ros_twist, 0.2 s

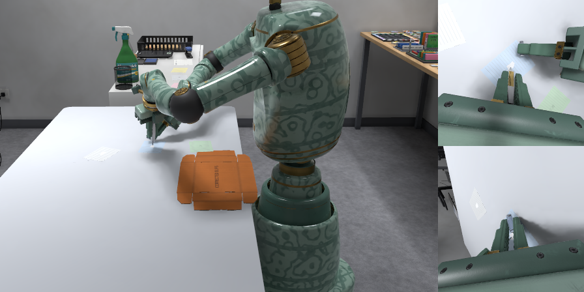R 516 -75 781, 61 40 -69, -48 -51 -72, 10. L 504 -4 824, 10 -38 -92, -84 -53 13, 12. Base. Camera 307 1592 1405, -2 -93 -37, -100 2 0

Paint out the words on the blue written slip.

right_twist: {linear: {x: -0.004, y: 0.001, z: 0.005}, angular: {x: 0.00, y: 0.00, z: 0.00}}
right_gripper: {position: 0.000}
left_twist: {linear: {x: 0.000, y: 0.001, z: 0.004}, angular: {x: 0.00, y: 0.00, z: 0.00}}
left_gripper: {position: 0.000}
cmd_vel: {linear: {x: 0.000, y: 0.000}, angular: {z: 0.00}}
